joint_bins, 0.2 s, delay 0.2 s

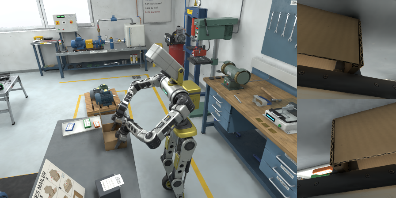R joints 61 43 -86 103 38 -66 68, 505 -168 26, 49 2 -87, -3 100 0, 9. L joints 60 24 -86 97 33 -78 79, 497 62 26, 49 1 -87, -3 100 0, 9. Torso joints 486. Base. Camera 517 1270 1007, -19 -87 -46, -97 23 -3

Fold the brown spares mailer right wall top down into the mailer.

128 128 128 128 128 128 128 54 130 128 130 128 134 125 125 56 128 128 128 128
